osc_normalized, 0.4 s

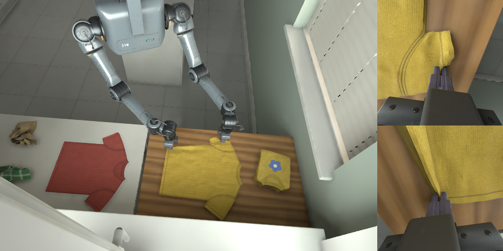R 525 18 795, 0 0 -100, 89 -45 0, 5. L 588 335 794, 0 0 -100, -89 45 0, 4. Base. Camera 1164 -182 2093, -48 23 -84, 36 93 5

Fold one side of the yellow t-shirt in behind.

[-0.007, -0.003, 0.007, 0.017, -0.014, 0.001, 0.86, -0.011, -0.003, 0.006, 0.000, 0.000, 0.000, 1.00, 0.000, 0.000, 0.000]
